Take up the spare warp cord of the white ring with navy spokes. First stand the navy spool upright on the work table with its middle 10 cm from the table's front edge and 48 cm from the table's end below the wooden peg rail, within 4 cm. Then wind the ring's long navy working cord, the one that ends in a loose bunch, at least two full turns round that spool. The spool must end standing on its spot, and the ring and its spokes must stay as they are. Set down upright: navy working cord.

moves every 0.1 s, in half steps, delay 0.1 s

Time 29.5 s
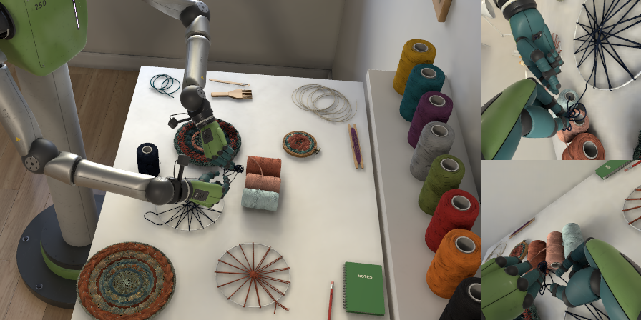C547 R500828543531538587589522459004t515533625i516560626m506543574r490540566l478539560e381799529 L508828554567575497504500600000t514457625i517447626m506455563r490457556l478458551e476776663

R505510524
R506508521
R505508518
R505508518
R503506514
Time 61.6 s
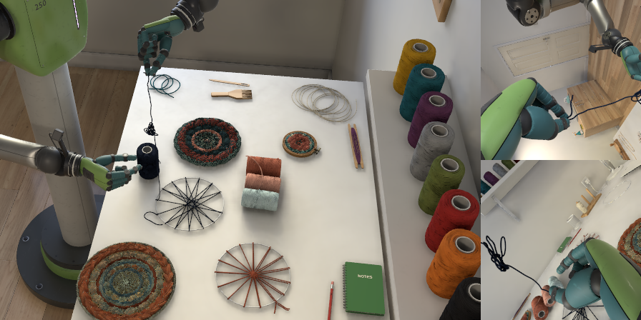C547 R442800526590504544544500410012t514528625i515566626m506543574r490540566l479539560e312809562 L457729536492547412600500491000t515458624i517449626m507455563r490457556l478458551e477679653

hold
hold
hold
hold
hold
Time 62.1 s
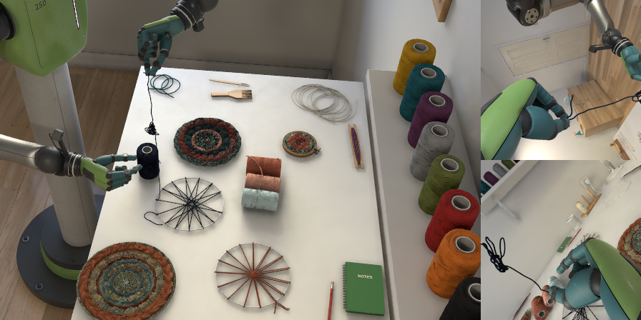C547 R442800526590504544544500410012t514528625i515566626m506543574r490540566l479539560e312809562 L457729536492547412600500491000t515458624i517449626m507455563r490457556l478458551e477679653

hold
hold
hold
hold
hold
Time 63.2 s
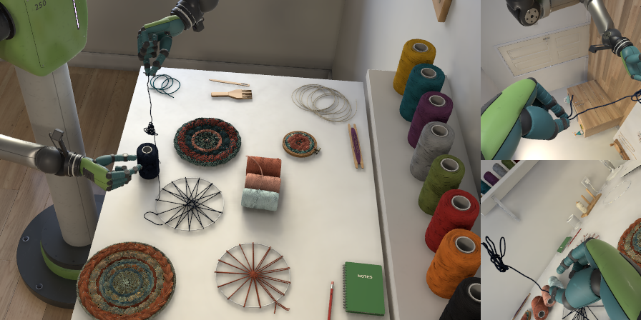C547 R442800526590504544544500410012t514528625i515566626m506543574r490540566l479539560e312809562 L457729536492547412600500491000t515458624i517449626m507455563r490457556l478458551e477679653

hold
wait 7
R510494505t501501500e510504505
R522486513t501503500i500498500e523508510
R535480519t501505499i500495499e539512517
R541478523t500502500i500498500e549514526
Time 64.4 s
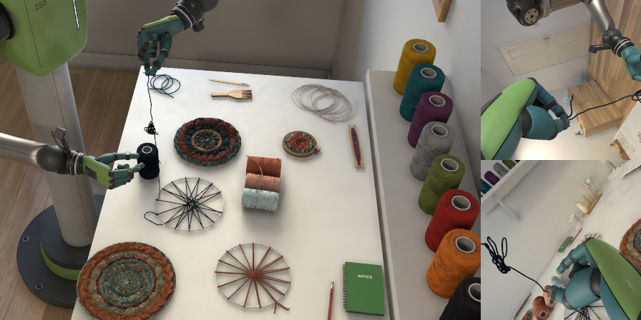C547 R444798528590504544544500410010t515529625i515566626m506543574r490540566l479539560e315810563 L457729536492547412600500491000t515458624i517449626m507455563r490457556l478458551e477679653

R538484520t500503499i500496499e542512520
R530490516t500499500i500501500e529508508
R524496512e524506506
R521500511e521504511
R513500506e514502508
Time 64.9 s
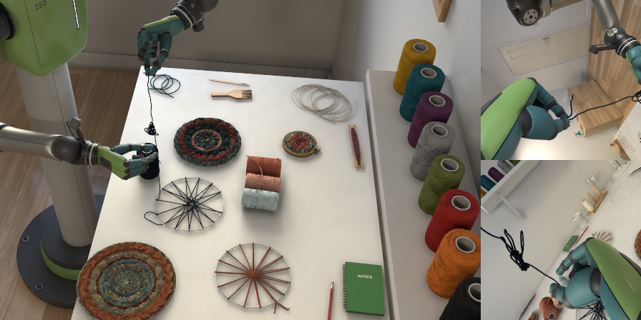C547 R454794532590504544544500410006t515532624i516563625m506543574r490540566l479539560e325813567 L457729536492547412600500491000t515458624i517449626m507455563r490457556l478458551e477679653

Re503500503
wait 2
Rt500502500i500499500
R500500500t500504500i500496500
hold
Rt500504500i500496500
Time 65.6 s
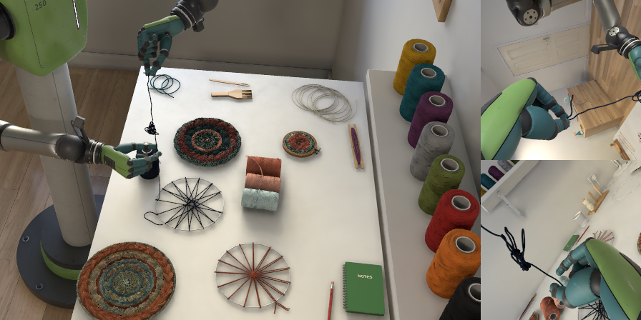C547 R455794533590504544544500410005t515533624i516562625m506543574r490540566l479539560e326813568 L457729536492547412600500491000t515458624i517449626m507455563r490457556l478458551e477679653

Rt499503500i500496500
Rt499503500i500496500
Rt500503500i501496500
Rt500504500i500496500
Ri500496500
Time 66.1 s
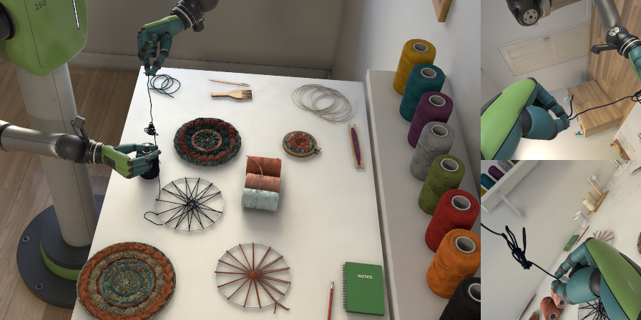C547 R455794533590504544544500410000t515538624i516555626m506543574r490540566l479539560e326813568 L457729536492547412600500491000t515458624i517449626m507455563r490457556l478458551e477679653

Rt500504500i500496499
Rt500504500i501495499
Rt500505500i501495499
Rt500506500i500499500
hold
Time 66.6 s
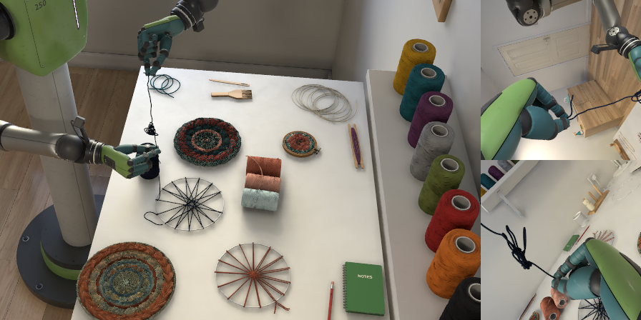C547 R455794533590504544544500410000t515541625i517553626m506543574r490540566l479539560e326813568 L457729536492547412600500491000t515458624i517449626m507455563r490457556l478458551e477679653

Rt500504498i501495498
Rt501508497i502488496m500500499r500500499l500500499
Rt501514495i503484494m500500497r500500497l501500497
hold
Rm500500497r500500497
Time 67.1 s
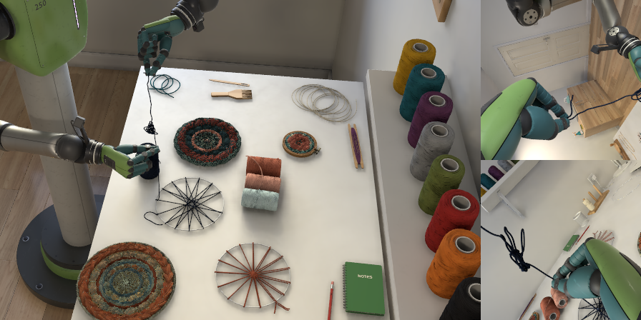C547 R455794533590504544544500410000t515540626i518549625m506543572r490540564l479539558e326813568 L457729536492547412600500491000t515458624i517449626m507455563r490457556l478458551e477679653

Rm500500497r500500497l501500498
Rm500500497l500500498
Rm500500497r500500497l500500498
Rm500500497r500500497l500500498
Rm500500497l500501498
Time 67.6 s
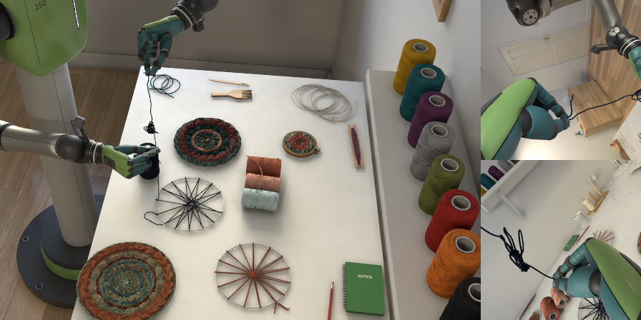C547 R455794533590504544544500410000t513542625i518551626m506544568r490540560l479540555e326813568 L457729536492547412600500491000t515458624i517449626m507455563r490457556l478458551e477679653

Rm500500497r500501498l500501498
R500504500m500500497l500501498 L500498500
R497506499m500501498r500501499 L500494500
R497510499m500501498r500501499l500501499 L500492500
R497512499m500501499l500501499 L500490500
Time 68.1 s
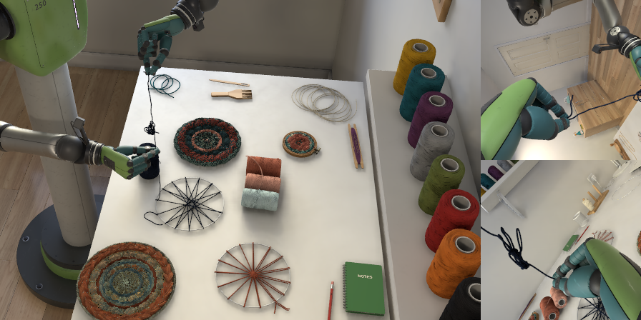C547 R455795533590504544544500410000t513542625i518551626m506544564r490541557l478541552e326813568 L457728536492547412600500491000t515458624i517449626m507455563r490457556l478458551e476679653

R497514499r499501499 L500490500
R495514498r499501499 L500488500
R496514500 L500488500
R497514499r500502499 L498488501
R497514499 L498490501
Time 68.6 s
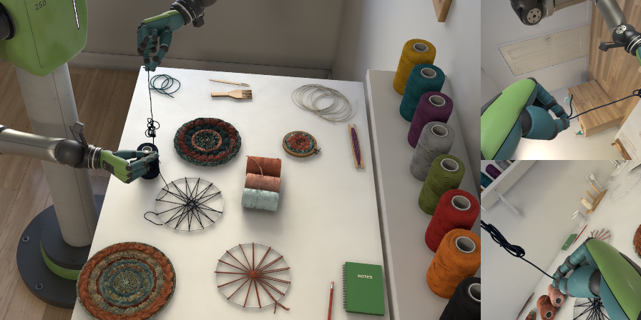C547 R454799533590504544544500410000t513542625i518551626m506545563r490542556l478542551e323813565 L457725536492547412600500491000t515458624i517449626m507455563r490457556l478458551e476678653

R497512497 L500490500
R497510499 L502492499
R497508499 L500494500
L500496500
R500502500
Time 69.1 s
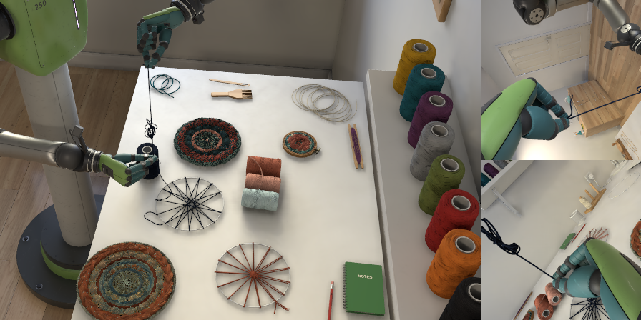C547 R453802532590504544544500410000t513542625i518551626m506545563r490543556l478542551e321812562 L457723536492547412600500491000t515458624i517449626m507455563r490457556l478458551e475677653

hold
hold
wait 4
R500504500
R500508500
R499510498
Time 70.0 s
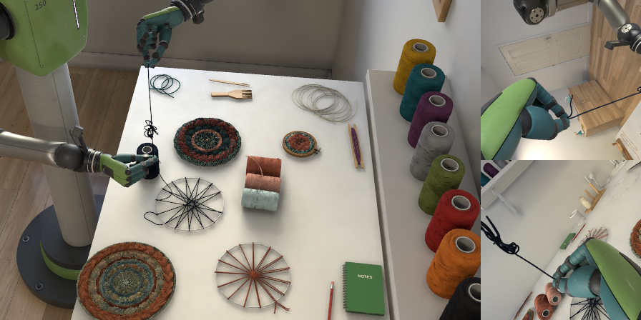C547 R453802532590504544544500410000t513542625i518551626m506545563r490543556l478542551e321812562 L457723536492547412600500491000t515458624i517449626m507455563r490457556l478458551e475677653

R497510499
R497510499
R498510501
R500510500
R499512498
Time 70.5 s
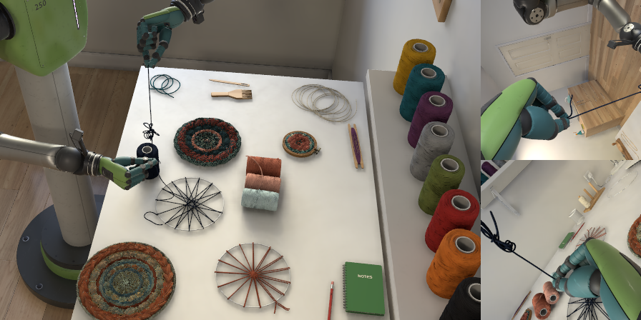C547 R453805532590504544544500410000t513542625i518551626m506545563r490543556l478542551e320812560 L457723536492547412600500491000t515458624i517449626m507455563r490457556l478458551e475677653

R499510498
R498510501
hold
hold
hold
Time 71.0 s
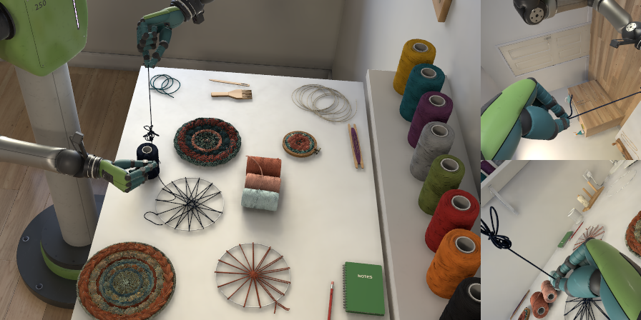C547 R453807532590504544544500410000t513542625i518551626m506545563r490543556l478542551e318811557 L457723536492547412600500491000t515458624i517449626m507455563r490457556l478458551e475677653

hold
Rt503513496i501488495r500500501
Rt502506498i500495498m500499504r500498504l501499502
Rt502496499i499504500m500499509r500496505l501498505
Rt502491499i498509500m500500508r500498508
Rt503490499i498510500m500500506r500499506l500499504
Rt501493500m500500504r500500504
Rt500498500i499503500m500500502r500500502l500500502
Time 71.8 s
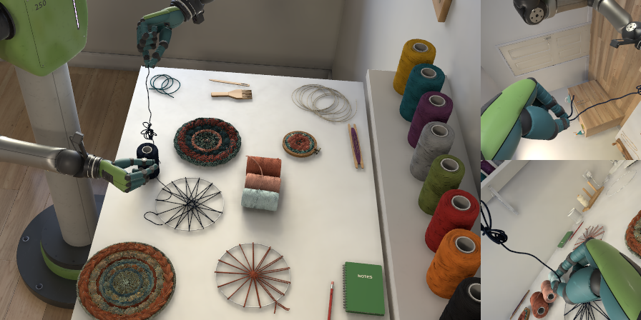C547 R453807532590504544544500410001t515535624i516558625m506544571r490540564l479540556e319811558 L457723536492547412600500491000t515458624i517449626m507455563r490457556l478458551e475677653

Ri499500500m500500502r500500502l500500502
R497500497t499496500i499504500r500500501
R486500492t500494500i500505500
R473500487l501500501
R462498480i500503500
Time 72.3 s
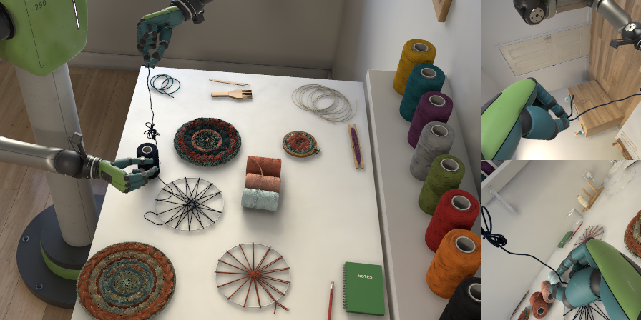C547 R452807531590504544544500410009t515530624i515563625m506544575r490540566l478539559e317811556 L457723536492547412600500491000t515458624i517449626m507455563r490457556l478458551e475677653

R455494468
R451486450
R449476434
R451470423
R450468416
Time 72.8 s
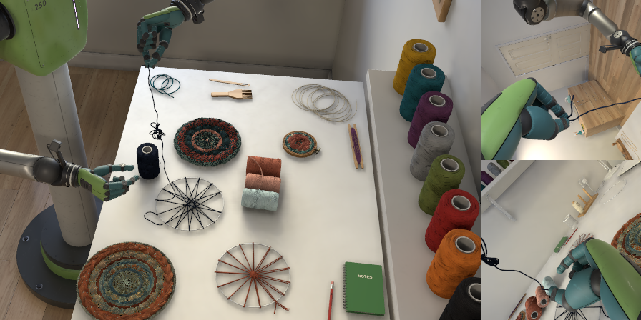C547 R439805520590504544544500410013t515527624i515566625m506544575r490540566l479539559e304802542 L457723536492547412600500491000t515458624i517449626m507455563r490457556l478458551e475677653

R450466414
R450466414
R450466414
R450466414499502498500
R450466414
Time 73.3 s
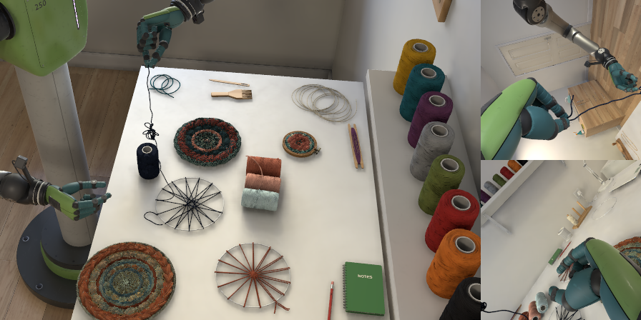C547 R425796497590504544544500410013t515527624i515566625m506544575r490540566l479539559e291774511 L457723536492547412600500491000t515458624i517449626m507455563r490457556l478458551e475677653

R460470430
R480484465
hold
R500500500500500500500
hold
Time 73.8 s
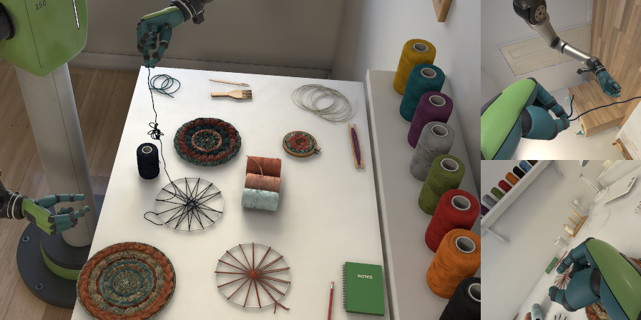C547 R417790483590504543543500410013t515527624i515566625m506544575r490540566l479539559e290754499 L457723536492547412600500491000t515458624i517449626m507455563r490457556l478458551e475677653

hold
hold
hold
hold
hold
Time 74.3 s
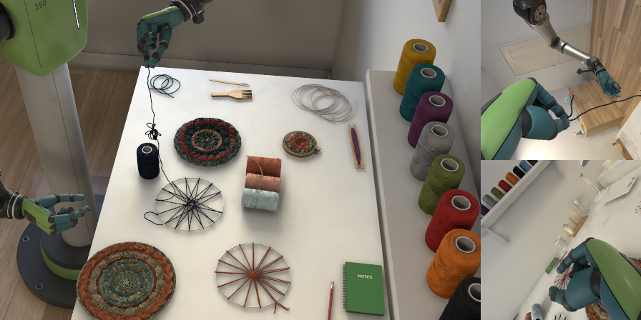C547 R417790483590504543543500410013t515527624i515566625m506544575r490540566l479539559e290754499 L457723536492547412600500491000t515458624i517449626m507455563r490457556l478458551e475677653

hold
hold
hold
hold
hold
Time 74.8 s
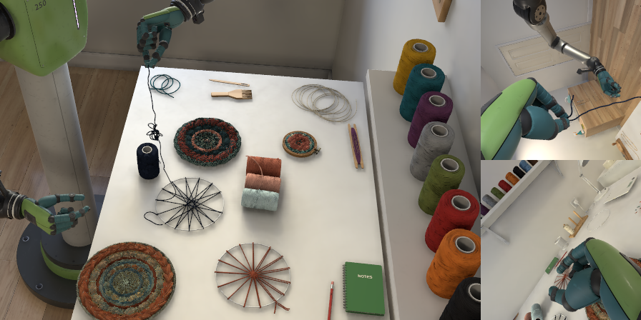C547 R417790483590504543543500410013t515527624i515566625m506544575r490540566l479539559e290754499 L457723536492547412600500491000t515458624i517449626m507455563r490457556l478458551e475677653

hold
hold
hold
hold
hold
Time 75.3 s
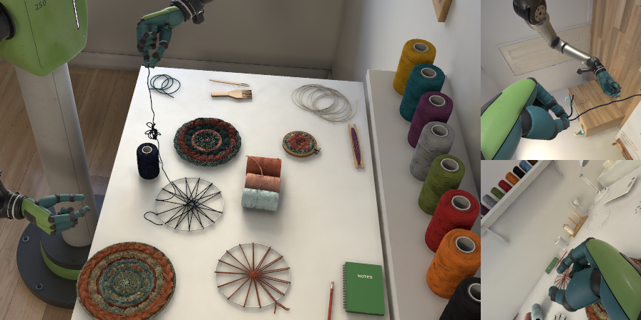C547 R417790483590504543543500410013t515527624i515566625m506544575r490540566l479539559e290754499 L457723536492547412600500491000t515458624i517449626m507455563r490457556l478458551e475677653

hold
hold
hold
hold
hold
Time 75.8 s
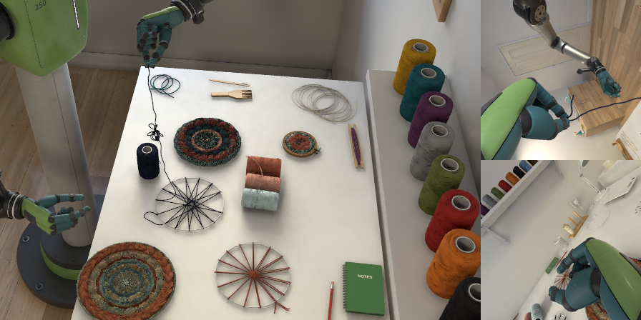C547 R417790483590504543543500410013t515527624i515566625m506544575r490540566l479539559e290754499 L457723536492547412600500491000t515458624i517449626m507455563r490457556l478458551e475677653

hold
hold
hold
hold
hold
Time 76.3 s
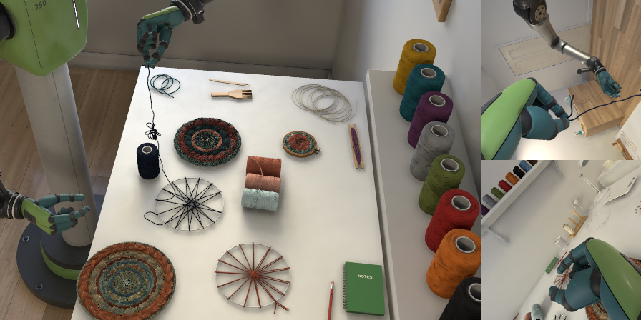C547 R417790483590504543543500410013t515527624i515566625m506544575r490540566l479539559e290754499 L457723536492547412600500491000t515458624i517449626m507455563r490457556l478458551e475677653

hold
hold
hold
hold
L501500502
L513506512500502500500
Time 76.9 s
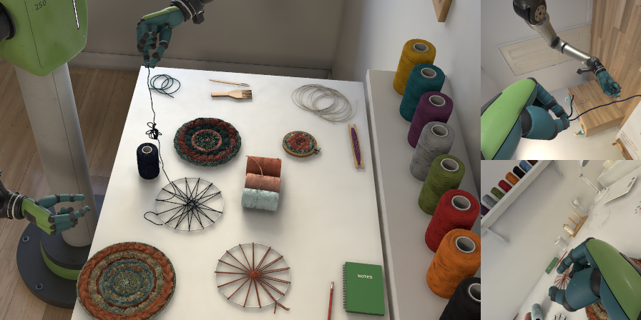C547 R417790483590504543543500410013t515527624i515566625m506544575r490540566l479539559e290754499 L457723536492547412600500491000t515458624i517449626m507455563r490457556l478458551e475677653

L528510528500506500500
L543510545502508499500e517524532
L550510562503510497500e519530544
L543516573504512499500e521538554
L534526577502512499500
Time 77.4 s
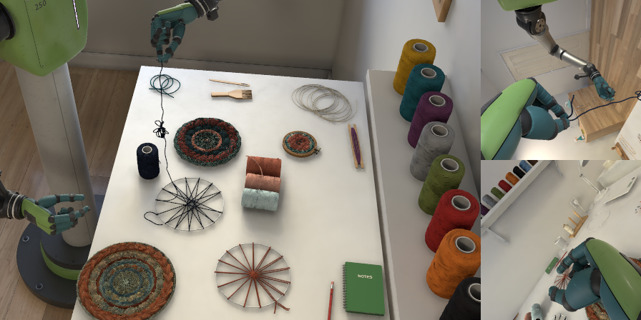C547 R417790483590504543543500410013t515527624i515566625m506544575r490540566l479539559e290754499 L465725545487548413599499485000t515458624i517449626m507455563r490457556l478458551e478681660

L522542573502512499500e516540552
L511552567504512499500e514544548
L501558564504510499500
L493558565504510499500e506540549
L480556566504510499500e505542552
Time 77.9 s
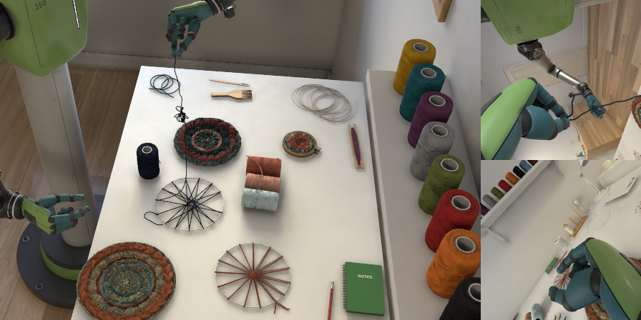C547 R417790483590504543544500410013t515527624i515566625m506544575r490540566l479539559e290754499 L470736565479550416597499475000t515458624i517449626m507455563r490457556l478458551e482693675

L471552563504512499500
L457548560504512499500
L446544553504512499500e494526541
L437538542504512499500e497530531
L430532529504512499500e499518515
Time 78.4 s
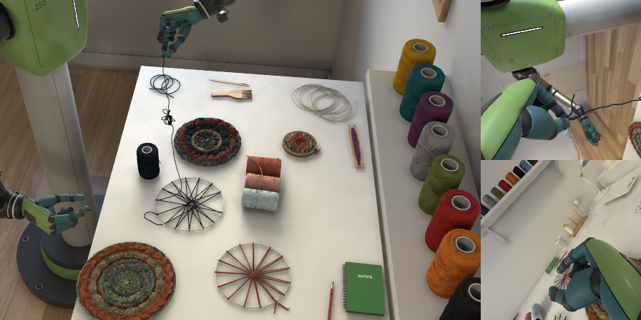C547 R417790483590504543544500410013t515527624i515566625m506544575r490540566l479539559e290754499 L460751582471553420594498465000t515458624i517449626m507455563r490457556l478458551e482702688

L420530516504514499500e503506497
R499500498 L418528499504512499500e508498476
L421530484504512500500e516494453
L426530469503512501500e521494432
L435528454502514499500
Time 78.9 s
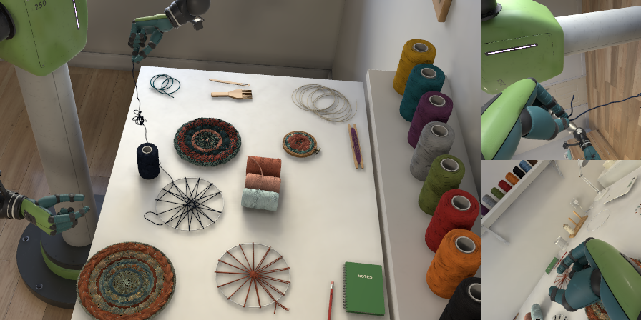C547 R417790483590504543543500410013t515527624i515566625m506544575r490540566l479539559e290753499 L441759585464555425590498456000t515458624i517449626m507455563r490457556l478458551e484704685

L443528443504514499500
L456530431504512499500
L468530424501512497500
L483530418501512497500
L497528422502510499500
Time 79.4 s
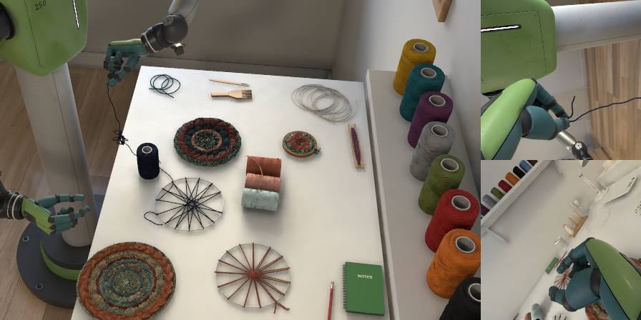C547 R417790483590504543543500410013t515527624i515566625m506544575r490540566l479539559e290754499 L424768568455558432583498444000t515458624i517449626m507455563r490457556l478458551e488705657

L502518450502506499500
L501506485500502500500
hold
hold
hold
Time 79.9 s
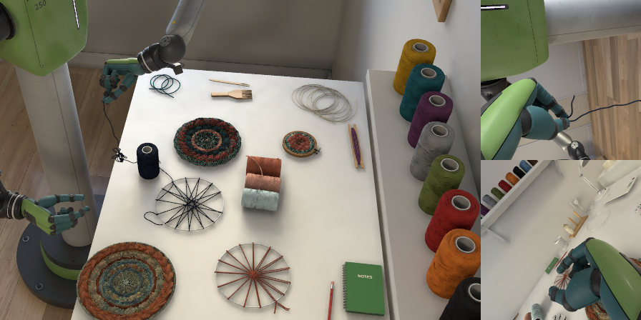C547 R417790483590504543543500410013t515527624i515566625m506544575r490540566l479539559e290753499 L423772557452559435579499439000t515458624i517449626m507455563r490457556l478458551e488708644

L500500500
hold
hold
hold
hold
